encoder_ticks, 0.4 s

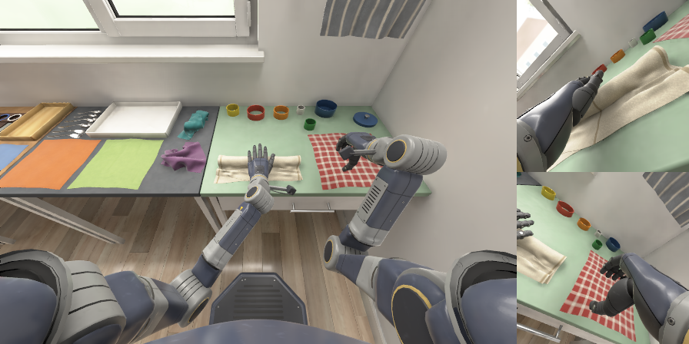R joints 11 29 8 121 11 -103 -12, 483 -274 963, 21 0 -98, 98 0 21, 60, tips 15 9 124, 21 84 126, 4 84 125, -13 85 122, -28 87 109. L joints -40 14 2 88 -47 -51 51, 549 -16 806, 49 0 -87, -87 0 -49, 28, tips 56 -104 74, 27 -140 101, 4 -153 102, -18 -145 98, -39 -120 89. Torso joints 526. Base. Head 0 53. Camera 107 -1 1379, 61 0 -80, 0 -100 0
2172,2374,2136,3430,2173,881,1908,60,15,9,124,21,84,126,4,84,125,-13,85,122,-28,87,109,1592,2203,2070,3052,1510,1463,2627,28,56,-104,74,27,-140,101,4,-153,102,-18,-145,98,-39,-120,89,526,0,0,2048,2049,2647

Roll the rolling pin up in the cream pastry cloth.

2172,2374,2136,3430,2173,881,1908,59,15,9,124,21,84,126,4,84,125,-13,85,122,-28,87,109,1592,2200,2069,3041,1501,1472,2641,28,56,-104,75,26,-143,98,4,-153,102,-18,-145,97,-40,-123,85,526,0,0,2048,2050,2647
